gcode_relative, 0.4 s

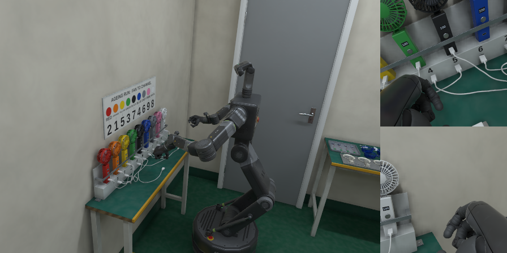R 444 -251 160, 67 33 -66, 67 -66 34, 9, tips 17 30 106, 18 64 108, 7 43 74, -10 40 66, -21 39 59. L 454 288 110, 2 -28 -96, -100 -7 0, 12, tips 18 -28 107, 17 -66 108, 6 -44 74, -10 -40 66, -22 -39 60. Base. Camera -188 1791 1023, 27 -88 -38, -95 -32 7

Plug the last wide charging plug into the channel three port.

T1 G91 G1 X0.0 Y0.7 Z0.2 A0.0 B0.0 C0.0 S9.0
T2 G91 G1 X0.0 Y0.7 Z-0.2
M100 (base) 0.0 -12.4 0.0
